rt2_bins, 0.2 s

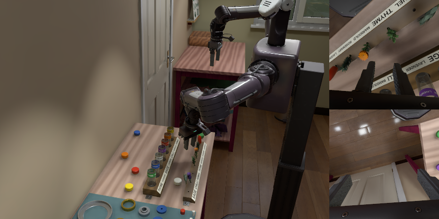R 397 -320 366, 0 0 -100, 0 100 0, 110. L 343 226 118, 11 -16 -98, 51 86 -8, 30. Base. Camera -45 1392 912, 36 -82 -44, -91 -41 1

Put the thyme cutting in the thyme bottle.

0 128 128 128 128 128 128 0 109 144 124 126 131 132 186 128 128 128
